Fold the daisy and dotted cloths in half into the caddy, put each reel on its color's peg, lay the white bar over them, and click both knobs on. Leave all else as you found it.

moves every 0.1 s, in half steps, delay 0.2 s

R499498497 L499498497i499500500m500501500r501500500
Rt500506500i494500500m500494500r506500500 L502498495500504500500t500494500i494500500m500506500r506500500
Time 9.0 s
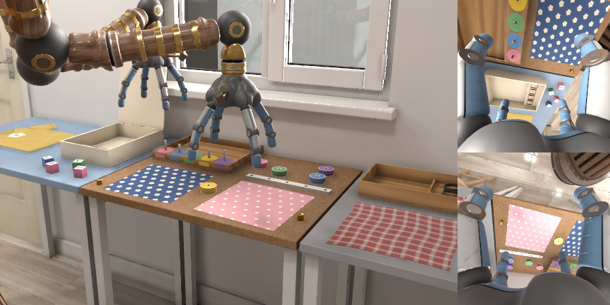C517 R503588537500600500455500589195t500390679i609500679m500609679r391500679e401524513 L439580650500600500545500411196t500610679i610500679m500390679r390500679e375542574

R499496497t500512500i489500500m500489500r511500500 L504496491500510500500t500488500i488500500m500512500r512500500
R499494497t500511500i489500500m500489500r511500500 L509496484500518500500t500489500i489500500m500512500r512500500
R499492497t500509500i489500500m500489500r511500500 L513496480500526500500t500491500i489500500m500511500r511500500
Rt500506500i489500500m500489500r511500500 L518496475498532499500t500494500i489500500m500511500r511500500
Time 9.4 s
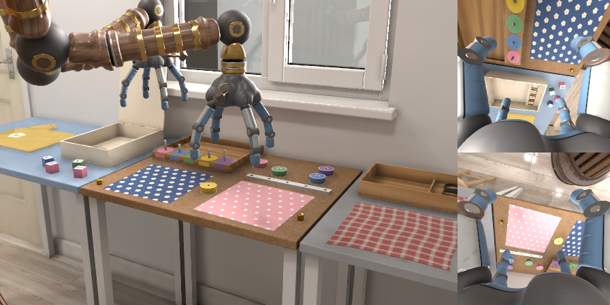C517 R503587537500600500455500589176t500402679i598500679m500598679r402500679e401524513 L440580648500600500536500407176t500598679i598500679m500403679r403500679e375542574

Rt500505500i489500500m500489500r511500500 L520496474498534499500t500495500i489500500m500511500r511500500
Rt500505500i489500500m500489500r511500500 L519498476500534500500t500494500i489500500m500511500r511500500
Rt500507500i489500500m500489500r511500500 L519496476500534500500t500493500i489500500m500511500r511500500
Rt500508500i489500500m500489500r511500500 L518496473498536499500t500492500i489500500m500511500r511500500
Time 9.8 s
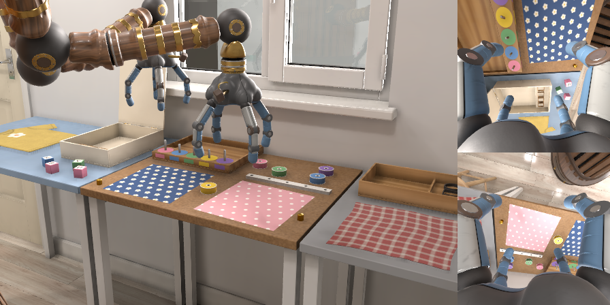C517 R503587537500600500455500589159t500408679i587500679m500587679r413500679e401524513 L444580644500600499514499401158t500592679i586500679m500414679r414500679e375542573

Rt500508500i489500500m500489500r511500500 L518496473498534499500t500492500i489500500m500511500r511500500
Rt500508500i489500500m500489500r511500500 L513498480498526499500t500491500i489500500m500511500r511500500
Rt500509500i489500500m500489500r511500500 L508498486500516500500t500491500i488500500m500512500r512500500
Rt500509500i488500500m500488500r512500500 L506498492500510500500t500491500i488500500m500512500r512500500
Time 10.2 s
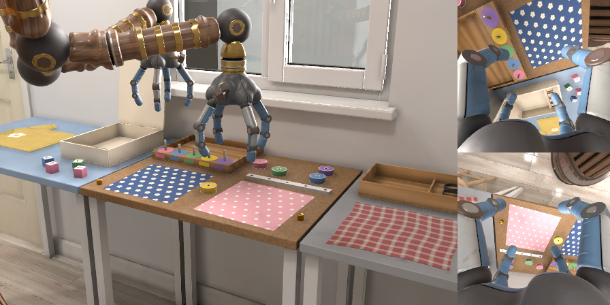C517 R503587537500600500455500589136t500418679i574500679m500574679r426500679e401524513 L448580639500600498489498401135t500582679i573500679m500427679r427500679e376542573

Rt500509500i488500500m500488500r512500500 L505498493500508500500t500491500i488500500m500512500r512500500
Rt500509500i488500500m500488500r512500500 L503496493500506500500t500490500i488500500m500512500r512500500
Rt500511500i487500500m500487500r513500500 L504494495500508500500t500489500i488500500m500512500r512500500e515498496
Rt500512500i487500500m500487500r513500500 L506494496500508500500t500488500i487500500m500513500r513500500e525496487
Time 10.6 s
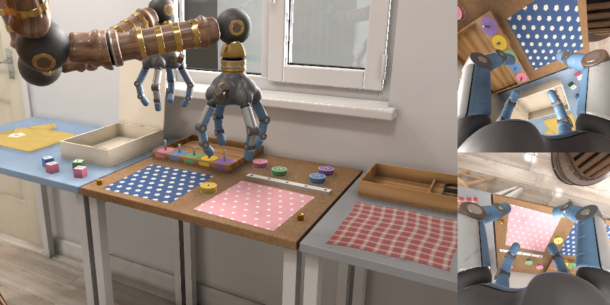C517 R503587537500600500455500589111t500429679i560500679m500560679r440500679e401524513 L449580638499600498483498401110t500570679i559500679m500441679r441500679e376542573

Rt500512500i487500500m500487500r513500500 L505496493500508500500t500488500i487500500m500513500r513500500e528496482
Rt500513500i487500500m500487500r513500500 L503498488500508500500t500487500i487500500m500513500r513500500e525498478
Rt500513500i494500500m500494500r506500500 L504500486500512500500t500487500i494500500m500506500r506500500e526498476
Rt500513499i494500499m500494499r506500499 L508500482500518500500t500487500i494500500m500506500r506500500e528494475
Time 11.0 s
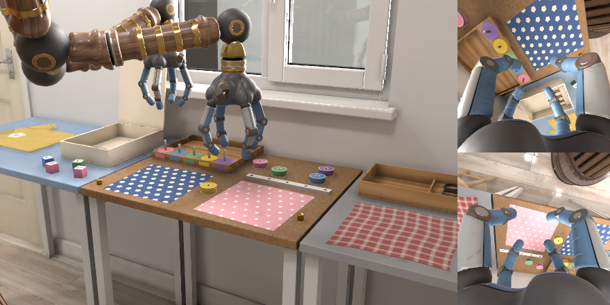C517 R503587537500600500455500589081t500444679i545500679m500545679r455500679e401524513 L450579637500600497477497403080t500555679i544500679m500456679r456500679e380541568

Rt500513499i496500499m500496499r504500499 L513498480500524500500t500487500i496500500e530492476
Rt500506498i488500496m500488496r512500496 L516496479499528502500t500494497i487500496m500513496r513500496e529494478
Rt500501500i499500500m500499500r501500500 L519496476499532502500t500498500i498500500m500502500r502500500e531494479
Rt500503501i500500501m500500501r500500501 L520496474500534500500t500498500i501500500e528492477
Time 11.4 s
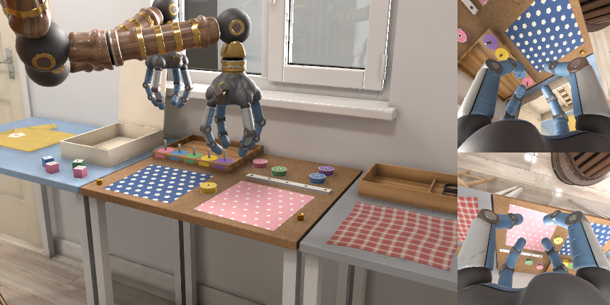C517 R503587537500600500455500589058t500460678i538500678m500538678r462500678e401524513 L453579633499600497460497408057t500540679i537500679m500463679r463500679e385541563

Rt500510497i489500496m500489496r511500496 L518496473500536500500e524492480
Rt500500501i501500501m500501501r499500501 L518496473498536499500e525492483
Rt500500501 L518496475497534501500m500499500r499500500e524494485
Rt500497502 L520496474499534502500e522492486
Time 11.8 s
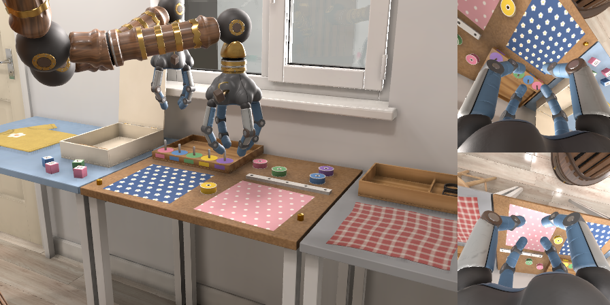C517 R503587537500600500455500589046t500465677i530500676m500530676r470500676e401524513 L457579628498600496437496422055t500538679i538500679m500463679r463500679e390539558

R499498497 L520496474500534500500e520492485
L520496474500536500500e520494485
Ri501500500m500501500r499500500 L518498473498536499500e519494487
L520496474498534499500e518492488
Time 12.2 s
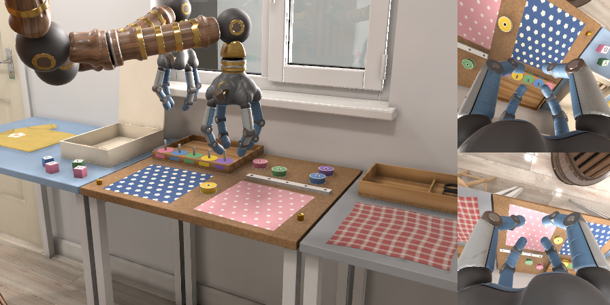C517 R503587537500600500455500589055t500462679i537500679m500537679r463500679e401524513 L462579623497600496419495442056t500538679i538500679m500463679r463500679e393538555

L520496474500534500500e517492490
L518496475500534500500e516494489
L518496475498534499500e516494489
L519496476498534499500e517494492
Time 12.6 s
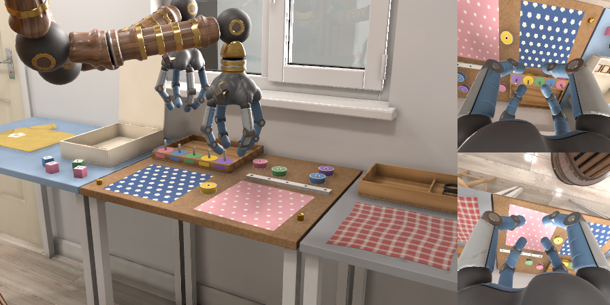C517 R503587537500600500455500589056t500462679i538500679m500538679r462500679e401524513 L466578618496600496406495466056t500538679i538500679m500463679r463500679e395537552

L520498474500536500500e514494493
L518496473500536500500e514494493
L518496473498534499500e514494493
L520496474498534499500e513494495
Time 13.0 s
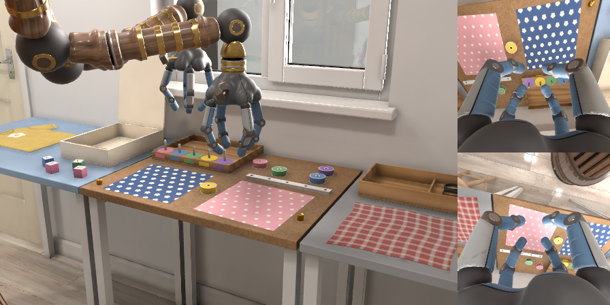C517 R503586537500600500455500589056t500462679i538500679m500538679r462500679e401524513 L470578613495600496400495492056t500538679i538500679m500463679r463500679e397537550

L520496474500534500500e513494495
L517498477500532500500e512494497
L515498476498530499500e512494497
L513496482498524499500
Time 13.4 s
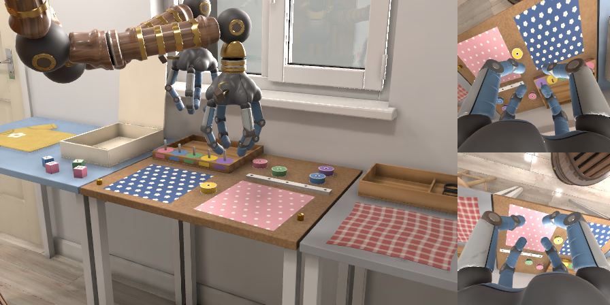C517 R503586537500600500455500589056t500462679i538500679m500538679r462500679e401524513 L475578607494600497402495521056t500538679i538500679m500463679r463500679e399536549

L507496488500516500500
L503498493500508500500
hold
hold
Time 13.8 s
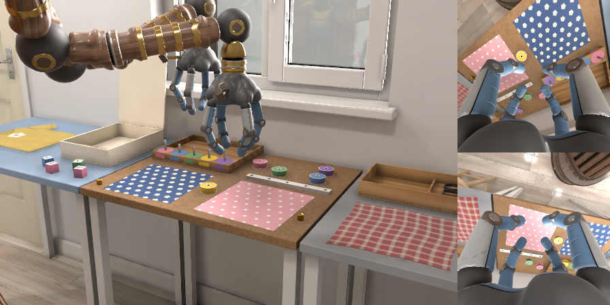C517 R503586537500600500455500589056t500462679i538500679m500538679r462500679e401524513 L477577605494600497405495531056t500538679i538500679m500463679r463500679e399536549

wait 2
R497498497
L497496497
R498498495 Le508496492
hold
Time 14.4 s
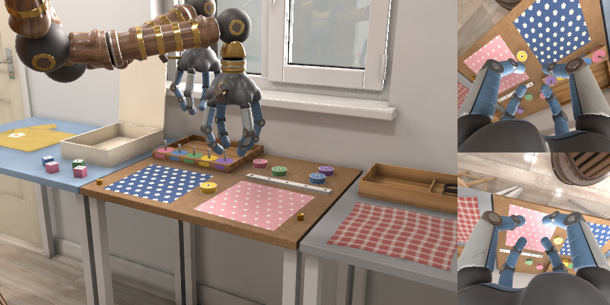C517 R502586537500600500455500589056t500462679i538500679m500538679r462500679e401524513 L477577605494600497405495531056t500538679i538500679m500463679r463500679e399536549

R499498497
hold
hold
Re510510487
Re512518477
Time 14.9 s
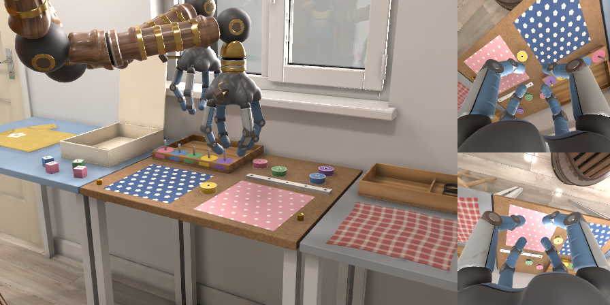C517 R502586537500600500455500589056t500462679i538500679m500538679r462500679e401524513 L477577605494600497405495531056t500538679i538500679m500463679r463500679e400535548

hold
hold
hold
hold
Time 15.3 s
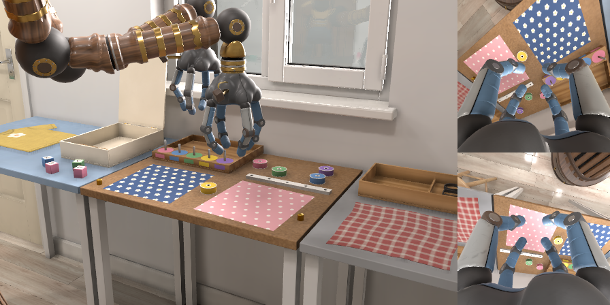C517 R502586537500600500455500589056t500462679i538500679m500538679r462500679e402527510 L477577605494600497405495531056t500538679i538500679m500463679r463500679e400535548

B499499504
B495497514
L497498497 B490493528
B486490541
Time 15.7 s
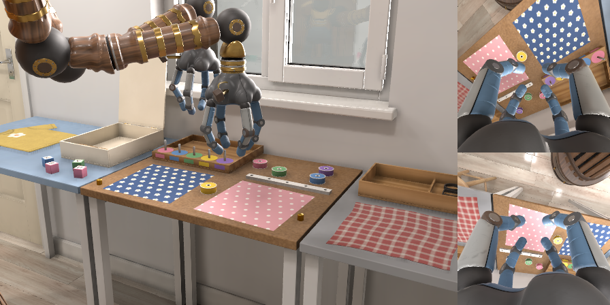C517 R502587539500600500453500588056t500462679i538500679m500538679r462500679e401527509 L475577606494600497404495529056t500538679i538500679m500463679r463500679e399535547

B482487553
B479484562
B477482568
B477481572
